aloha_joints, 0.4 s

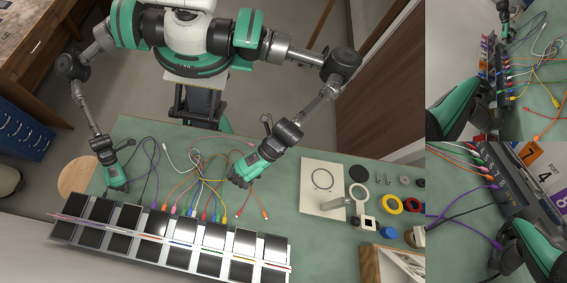R joints 51 56 -66 101 50 -43 14, 530 -193 -2, 8 -5 -100, 83 55 3, 11, tips 18 28 107, 18 66 108, 7 44 74, -10 40 66, -22 39 59. L joints 93 84 -81 118 97 -54 -40, 483 281 230, 33 15 -93, -42 91 0, 14, tips 17 -26 106, 17 -68 108, 6 -44 75, -10 -40 66, -21 -39 60. Torso joints 262. Base. Camera 672 218 909, -41 -9 -91, -20 98 0
[1.624, 1.470, -1.411, 2.059, 1.694, -0.937, -0.692, 0.15, 0.017, -0.026, 0.106, 0.017, -0.068, 0.108, 0.006, -0.044, 0.075, -0.010, -0.040, 0.066, -0.021, -0.039, 0.060, 0.886, 0.977, -1.149, 1.764, 0.871, -0.747, 0.241, 0.12, 0.018, 0.028, 0.107, 0.018, 0.066, 0.108, 0.007, 0.044, 0.074, -0.010, 0.040, 0.066, -0.022, 0.039, 0.059, 0.262, 0.000, 0.000, 0.000]

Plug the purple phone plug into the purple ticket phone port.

[1.624, 1.469, -1.411, 2.057, 1.694, -0.938, -0.692, 0.16, 0.017, -0.026, 0.106, 0.018, -0.068, 0.107, 0.006, -0.044, 0.074, -0.010, -0.040, 0.066, -0.022, -0.039, 0.059, 0.880, 0.970, -1.152, 1.752, 0.865, -0.737, 0.240, 0.11, 0.017, 0.031, 0.106, 0.017, 0.063, 0.108, 0.007, 0.044, 0.075, -0.010, 0.040, 0.066, -0.021, 0.039, 0.059, 0.262, 0.000, 0.000, 0.000]
